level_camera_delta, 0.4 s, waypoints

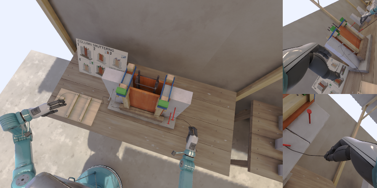R 337 978 140, 19 50 84, 28 -85 45, 0, tips 13 47 124, 23 46 124, 4 49 127. L -446 840 236, 41 82 40, -74 56 -37, 66, tips 15 -6 125, 21 -87 126, 4 -87 126. Base. Camera 1203, 2 93 36, 100 -2 0

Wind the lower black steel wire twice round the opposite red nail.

R472456496513488457500t503516494i497492497m501493496 L500500500500500500501t500501500i500500500m500500500
